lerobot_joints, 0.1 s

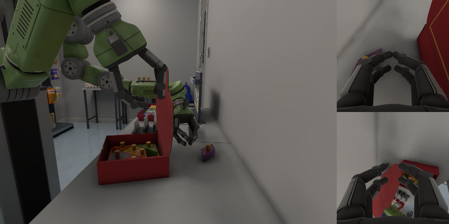R joints 16 -12 79 67 93 -151 -142, 540 -210 1029, 37 38 -85, -80 -33 -50, 24, tips 18 -20 146, 18 20 147, -18 20 147, -18 -20 146. L joints 5 -6 65 31 74 -91 38, 603 65 826, 30 -69 -66, -92 -39 -1, 0, tips 18 6 146, 18 -9 146, -18 -11 145, -18 11 145. Torso joints 668. Base. Camera 654 -579 1083, -19 96 -23, 98 20 1
{"right_j1.pos": 16.3, "right_j2.pos": -11.9, "right_j3.pos": 79.1, "right_j4.pos": 66.6, "right_j5.pos": 92.8, "right_j6.pos": -150.5, "right_j7.pos": -142.1, "right_grip.pos": 19, "right_thumb_x.pos": 18.4, "right_thumb_y.pos": -19.8, "right_thumb_z.pos": 146.3, "right_index_x.pos": 18.4, "right_index_y.pos": 20.0, "right_index_z.pos": 146.7, "right_middle_x.pos": -18.4, "right_middle_y.pos": 20.5, "right_middle_z.pos": 146.5, "right_ring_x.pos": -18.4, "right_ring_y.pos": -20.3, "right_ring_z.pos": 146.5, "left_j1.pos": 5.2, "left_j2.pos": -6.4, "left_j3.pos": 65.0, "left_j4.pos": 31.1, "left_j5.pos": 74.3, "left_j6.pos": -91.0, "left_j7.pos": 38.3, "left_grip.pos": 0, "left_thumb_x.pos": 18.4, "left_thumb_y.pos": 5.9, "left_thumb_z.pos": 145.8, "left_index_x.pos": 18.4, "left_index_y.pos": -8.5, "left_index_z.pos": 145.9, "left_middle_x.pos": -18.4, "left_middle_y.pos": -11.1, "left_middle_z.pos": 145.3, "left_ring_x.pos": -18.4, "left_ring_y.pos": 11.1, "left_ring_z.pos": 145.1, "t1.pos": 668.5, "forward.pos": 0.0, "left.pos": 0.0, "turn_left.pos": 0.0}

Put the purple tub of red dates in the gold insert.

{"right_j1.pos": 16.3, "right_j2.pos": -11.8, "right_j3.pos": 79.0, "right_j4.pos": 66.5, "right_j5.pos": 92.8, "right_j6.pos": -150.5, "right_j7.pos": -142.2, "right_grip.pos": 19, "right_thumb_x.pos": 18.4, "right_thumb_y.pos": -19.8, "right_thumb_z.pos": 146.3, "right_index_x.pos": 18.4, "right_index_y.pos": 19.9, "right_index_z.pos": 145.9, "right_middle_x.pos": -18.4, "right_middle_y.pos": 20.6, "right_middle_z.pos": 147.1, "right_ring_x.pos": -18.4, "right_ring_y.pos": -20.4, "right_ring_z.pos": 146.4, "left_j1.pos": 5.3, "left_j2.pos": 8.5, "left_j3.pos": 57.7, "left_j4.pos": 22.9, "left_j5.pos": 76.1, "left_j6.pos": -97.2, "left_j7.pos": 35.7, "left_grip.pos": 19, "left_thumb_x.pos": 18.4, "left_thumb_y.pos": 20.3, "left_thumb_z.pos": 146.9, "left_index_x.pos": 18.4, "left_index_y.pos": -20.8, "left_index_z.pos": 146.9, "left_middle_x.pos": -18.4, "left_middle_y.pos": -19.8, "left_middle_z.pos": 146.8, "left_ring_x.pos": -18.4, "left_ring_y.pos": 19.6, "left_ring_z.pos": 146.9, "t1.pos": 668.5, "forward.pos": 0.0, "left.pos": 0.0, "turn_left.pos": 0.0}
